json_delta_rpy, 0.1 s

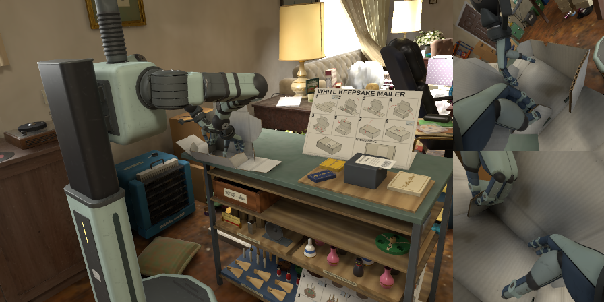R 520 -5 756, -1 14 -99, 100 6 0, 81, tips 14 -8 104, 18 88 104, 4 99 104, -11 89 102. L 535 138 771, 6 1 -100, -11 99 1, 0, tips 14 -31 104, 19 -41 103, 5 -40 105, -10 -39 102. Base. Camera -504 -949 1283, 68 65 -35, 66 -74 -9

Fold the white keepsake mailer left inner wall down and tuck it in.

{"right": {"position": {"x": -3.5, "y": -9.5, "z": 15.8}, "rotation": {"roll": 2.9, "pitch": 0.0, "yaw": -0.1}, "thumb": {"thumb_x": -0.1, "thumb_y": -2.9, "thumb_z": -1.8}, "index": {"index_x": 0.0, "index_y": 3.9, "index_z": -2.1}, "ring": {"ring_x": 0.0, "ring_y": 3.2, "ring_z": -2.2}}, "left": {"position": {"x": -0.8, "y": 0.0, "z": 0.6}}}
